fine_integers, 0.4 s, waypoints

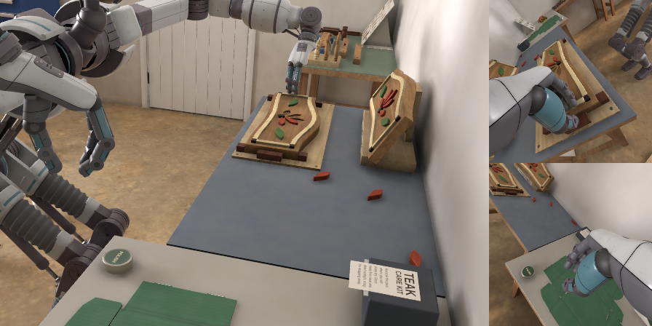R 401 -640 273, -1 1 -100, 94 35 0, 23, tips 21 36 154, 34 79 155, 9 80 155. L 711 511 64, -1 0 -100, 10 99 -1, 19, tips 21 -38 153, 33 -77 154, 9 -77 154. Camera 721 -1272 609, -9 89 -44, 99 12 6
40132,-64030,27285,-17890,-25736,-20,2286,2140,3630,15364,3380,7947,15516,884,7967,15479,71060,51129,6352,-1628,-31289,79,1862,2131,-3786,15299,3344,-7700,15414,936,-7675,15425

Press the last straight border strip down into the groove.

40076,-64068,27300,-17876,-25624,30,2283,2135,3637,15366,3378,7989,15517,884,7961,15483,70995,51088,7343,-1617,-31286,30,2013,2126,-3744,15345,3351,-7736,15427,942,-7715,15450
